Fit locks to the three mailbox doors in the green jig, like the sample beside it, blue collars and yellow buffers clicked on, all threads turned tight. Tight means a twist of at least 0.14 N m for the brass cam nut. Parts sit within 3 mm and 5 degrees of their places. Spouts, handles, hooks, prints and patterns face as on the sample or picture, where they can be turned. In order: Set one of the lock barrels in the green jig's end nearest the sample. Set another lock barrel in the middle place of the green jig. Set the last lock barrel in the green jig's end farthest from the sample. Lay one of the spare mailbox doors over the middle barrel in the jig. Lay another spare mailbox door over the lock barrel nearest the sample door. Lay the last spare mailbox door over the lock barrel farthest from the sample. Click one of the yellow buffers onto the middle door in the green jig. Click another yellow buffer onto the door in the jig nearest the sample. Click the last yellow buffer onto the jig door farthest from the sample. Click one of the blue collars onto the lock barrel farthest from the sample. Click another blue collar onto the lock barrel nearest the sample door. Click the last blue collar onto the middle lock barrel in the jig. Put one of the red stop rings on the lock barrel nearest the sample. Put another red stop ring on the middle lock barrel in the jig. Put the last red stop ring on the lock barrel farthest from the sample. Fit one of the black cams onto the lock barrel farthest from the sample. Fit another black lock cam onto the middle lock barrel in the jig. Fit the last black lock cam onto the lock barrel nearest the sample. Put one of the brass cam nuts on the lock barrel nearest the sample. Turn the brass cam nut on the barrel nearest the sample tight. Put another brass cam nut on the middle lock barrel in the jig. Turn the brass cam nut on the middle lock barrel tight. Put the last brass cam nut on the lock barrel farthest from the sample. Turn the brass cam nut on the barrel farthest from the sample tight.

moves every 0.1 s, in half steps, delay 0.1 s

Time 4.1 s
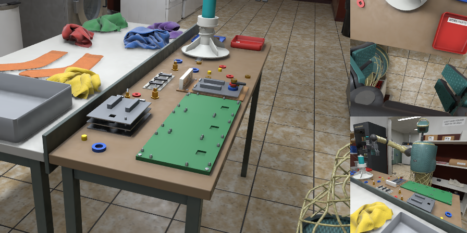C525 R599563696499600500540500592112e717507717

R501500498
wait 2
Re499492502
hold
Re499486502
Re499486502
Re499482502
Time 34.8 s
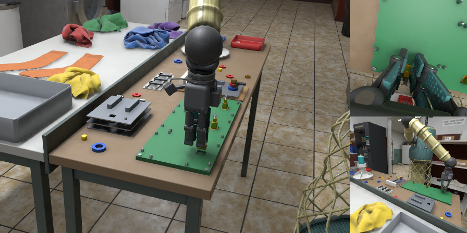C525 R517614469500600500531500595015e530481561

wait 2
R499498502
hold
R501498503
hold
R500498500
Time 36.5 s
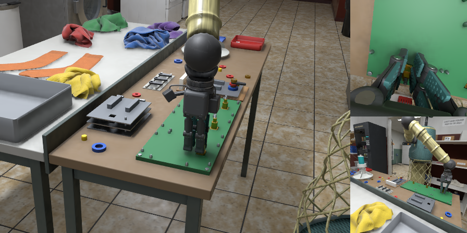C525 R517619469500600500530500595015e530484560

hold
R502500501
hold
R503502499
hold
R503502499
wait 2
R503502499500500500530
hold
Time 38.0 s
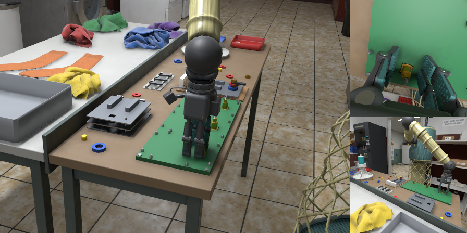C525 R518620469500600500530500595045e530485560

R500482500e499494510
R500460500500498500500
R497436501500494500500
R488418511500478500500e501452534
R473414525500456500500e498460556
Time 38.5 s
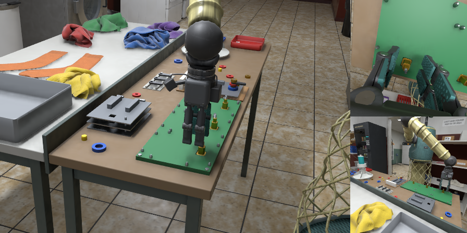C525 R517609469500600500526500596045e530479562

R453432541501442498500e496478564
R436460555501436498500e495496568
R425482562500436500500e493514571
R421494567500436500500e494522570
R423498567500436500500e495524559
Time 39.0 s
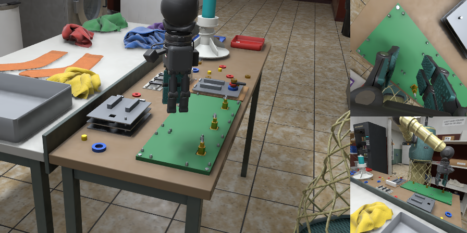C525 R501596483500600500471500596045e529475580

R423500569500436500500e498524558
R421500569500436500500e500522552
R423500569500436500500e500524546
R426502566499438502500e500526544
R432504560499442502500e500526534
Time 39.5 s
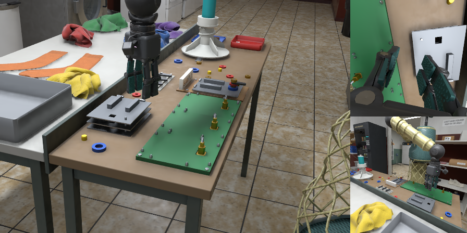C525 R480596503501600500421501562045e528482595

R441506550501452503500e501520523
R453512539501464503500e501520517
R468512527500476500500
R482514515
R494512506
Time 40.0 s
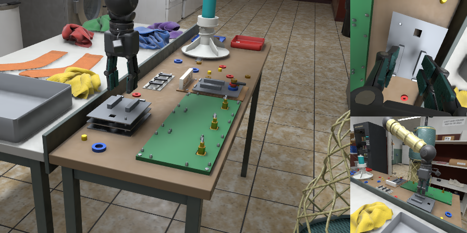C525 R467598514501600500405501530045e529488602

R498504499501500503500
R501498498
hold
hold
R501500498
hold
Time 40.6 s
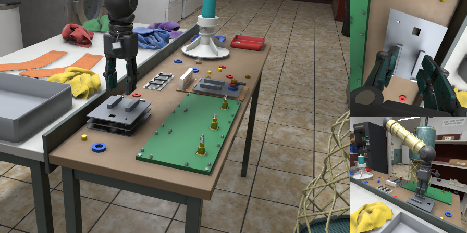C525 R466599515500600500405500530045e529489602

R499500497
R499498497
hold
hold
R501500503
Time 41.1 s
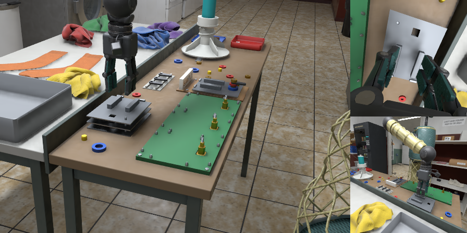C525 R466599514500600500405500530045e528489601

R501500503500500500540
R500500500500500500540
R501500498500500500540
R501500498500500500540
R503498499500500500540
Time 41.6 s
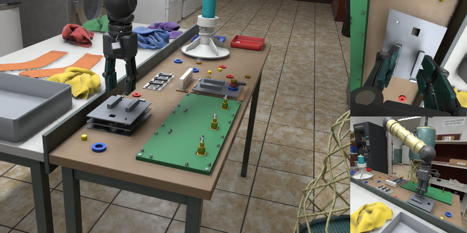C525 R466600514500600500405500530045e528489601

R502498501500500500540
R500498500500500500540
R500500500500500500522
hold
hold
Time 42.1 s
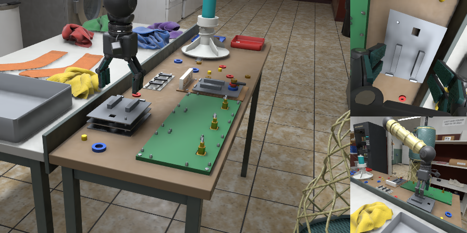C525 R466599514500600500405500530087e528489602

hold
R500508500
R500518500
R502534501
R500544500e498528493
R500544500e498530493
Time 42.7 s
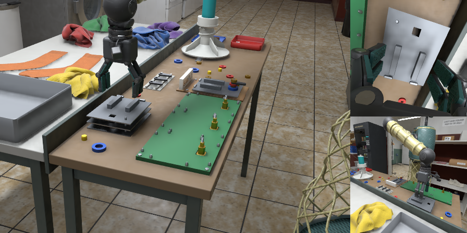C525 R466604515500600500405500530087e528491600

R500538500e499526496
R502526501
R502516501
R500504500
hold
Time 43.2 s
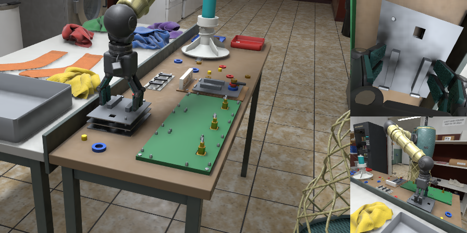C525 R466613515500600500405500530087e528497599

hold
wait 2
R501500498500500500460
R501500498500500500460
R500500500500500500460
R500500500500500500460
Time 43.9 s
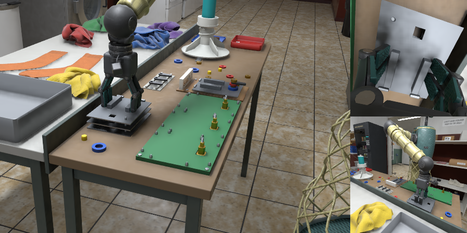C525 R466613515500600500405500530069e528497599

R500498500500500500490
R500498500500500500490
R500492500500500500490
R501480498
R511466497500492500500
R531454495500474500500
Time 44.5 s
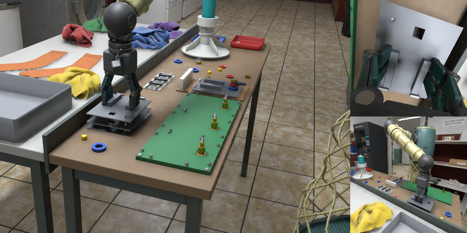C525 R466610515500600500404500530069e528496599

R551456493500456500500e505470529
R566470492500444500500e505478529
R574488493501438498500e506484527
R576494491501436498500e505486523
R577496490501434498500e505488518
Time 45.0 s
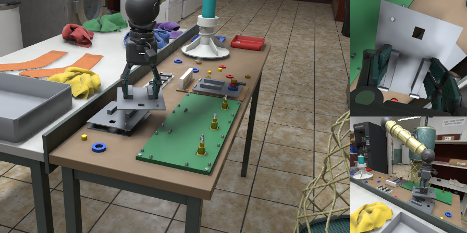C525 R482603513499600500402499482069e529488606

R577498490501434498500e505492518
R576498491501436498500e503494511
R576498491501436498500e502492507
R576498491498436499500e502494507
R575502491498436499500e502496507
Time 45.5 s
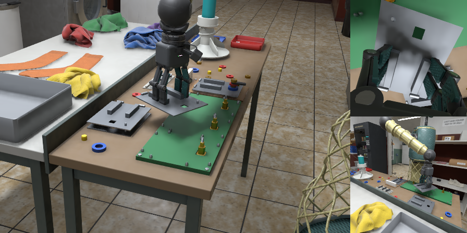C525 R503603510500600500431500427069e530486610

R570504491501442498500e500500500
R561508493501452498500
R544512493500468500500
R525514495500486500500
R509510497
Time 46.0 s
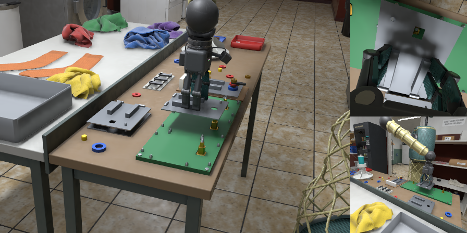C525 R519606508499600500469500405069e530485610

hold
R500498500500500500500
hold
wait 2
R502512501
R502524501
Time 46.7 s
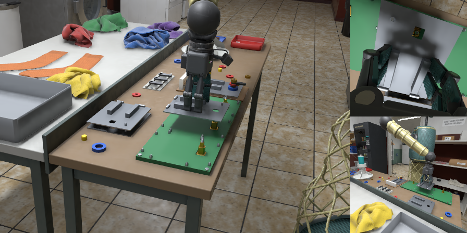C525 R519607508500600500469500405069e530486609

R502532501e497524495
R500532500
R502528501
R500520500
R501518498
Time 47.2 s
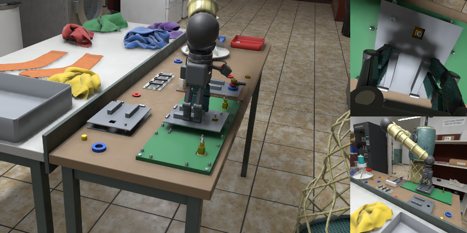C525 R519615509500600500469500405069e529491607

R503516499
R502516501
R500512500
R500506500
hold
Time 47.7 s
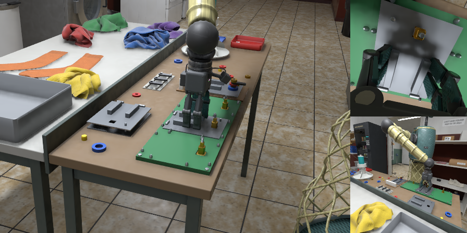C525 R519620509500600500469500405070e529493606

hold
R502504501500500500512
hold
hold
hold
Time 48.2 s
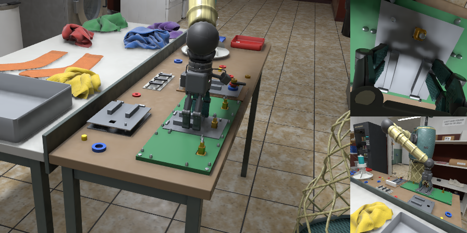C525 R519620509500600500469500405082e529493606

R500492500e501502509
R500480500
R496462499500510500500
R490438499500530500500
R477430501500548500500e506466519
